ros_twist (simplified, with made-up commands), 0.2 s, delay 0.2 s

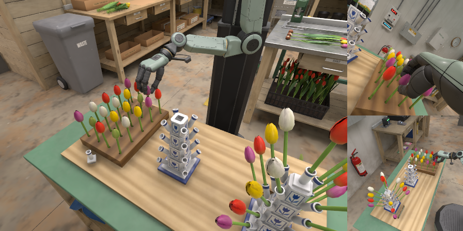R 432 -292 968, 44 -14 -88, 83 -32 47, 26, tips 20 32 149, 31 77 150, 8 77 150, -13 48 80. Camera 1029 113 1431, -68 -32 -66, -41 91 -2

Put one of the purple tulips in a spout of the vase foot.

twist: {linear: {x: 0.000, y: 0.000, z: 0.000}, angular: {x: 0.00, y: 0.00, z: 0.00}}
gripper: {position: 0.010}
thumb: {thumb_x: 0.000, thumb_y: 0.000, thumb_z: 0.000}
index: {index_x: 0.000, index_y: 0.000, index_z: 0.000}
middle: {middle_x: 0.000, middle_y: 0.000, middle_z: 0.000}
ring: {ring_x: 0.000, ring_y: 0.003, ring_z: -0.012}
